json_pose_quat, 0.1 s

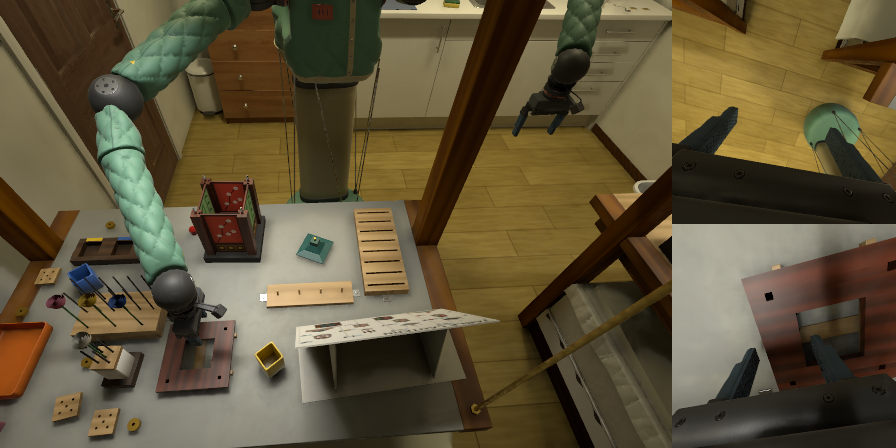R 914 -440 41, 0 0 -100, 100 -5 0, 66. L 479 598 283, 0 0 -100, 0 -100 0, 110. Base. Camera 1317 -161 937, -62 10 -78, 12 99 3
{"right": {"position": [0.914, -0.440, 0.041], "rotation": [0.001, 0.725, 0.688, -0.002], "gripper": 0.066}, "left": {"position": [0.479, 0.598, 0.283], "rotation": [0.000, 1.000, 0.000, 0.000], "gripper": 0.110}, "base": [0.000, 0.000, 0.000]}

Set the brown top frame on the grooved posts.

{"right": {"position": [0.914, -0.440, 0.028], "rotation": [0.002, 0.725, 0.689, -0.001]}}
